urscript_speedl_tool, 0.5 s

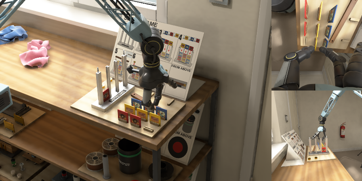R 37 965 1445, 3 100 9, 49 -9 87, 14, tips 0 -20 175, 30 125 157, 0 18 178, -30 124 157. Camera 1075, -2 53 85, 100 3 0

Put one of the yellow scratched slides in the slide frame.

speedl(in_tool([-0.010, -0.009, 0.085, 0.00, -0.03, 0.14]), a=5)
rq_move(230)
set_thumb([0.000, 0.000, 0.000])
set_index([0.000, 0.000, 0.000])
set_middle([0.000, 0.000, 0.000])
set_ring([0.000, 0.000, 0.000])
